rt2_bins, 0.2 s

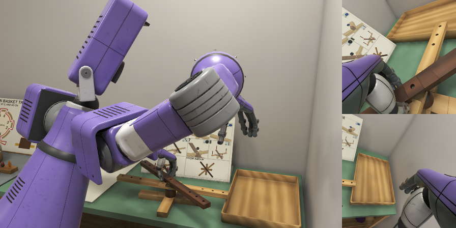R 404 -267 381, 0 0 -100, 100 0 0, 96, tips 15 -12 123, 21 106 124, 4 106 125, -13 107 122. L 475 121 88, -2 -3 -100, -99 17 2, 26, tips 15 -24 124, 20 -65 126, 5 -65 125, -12 -65 122. Base. Camera -340 -862 699, 62 74 -26, 76 -65 0

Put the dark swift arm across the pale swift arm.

0 128 128 128 128 128 128 0 128 128 128 128 128 128 128 128 128 128 128 128 128 128 130 128 128 128 225 127 128 128 128 128 128 128 128 128 128 128 128 128 128 128
